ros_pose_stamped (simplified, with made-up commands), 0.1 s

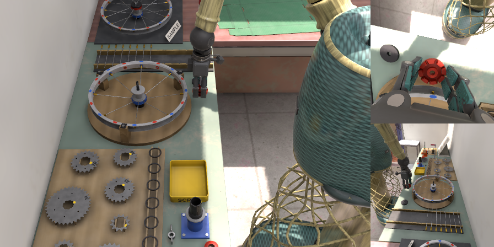R 531 -248 88, 1 0 -100, -10 100 0, 57. Base. Camera 375 949 1130, 12 -69 -72, -98 -18 0
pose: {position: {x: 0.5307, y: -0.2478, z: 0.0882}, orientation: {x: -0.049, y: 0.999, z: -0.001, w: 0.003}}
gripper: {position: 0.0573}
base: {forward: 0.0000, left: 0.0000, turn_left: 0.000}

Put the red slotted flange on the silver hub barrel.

pose: {position: {x: 0.5513, y: -0.2426, z: 0.1312}, orientation: {x: -0.033, y: 0.999, z: 0.001, w: 0.000}}
gripper: {position: 0.0516}
